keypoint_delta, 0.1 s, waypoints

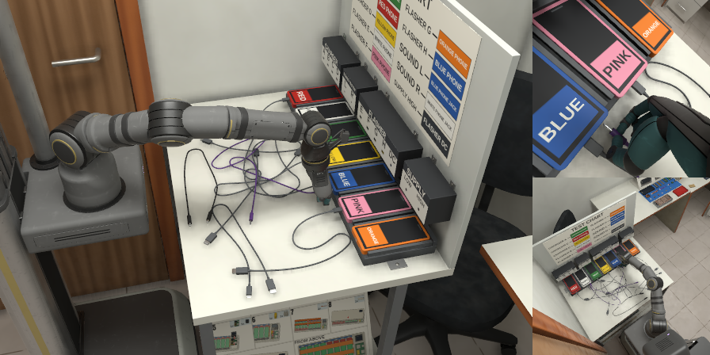R 122 934 1034, -1 82 58, 16 57 -81, 0, tips 15 30 90, 16 45 92, 5 38 53. Base. Camera 1760, -1 65 76, 100 1 0

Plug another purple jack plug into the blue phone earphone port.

R499500500501497504503502497t501507497i501494496m500500500 B500500500
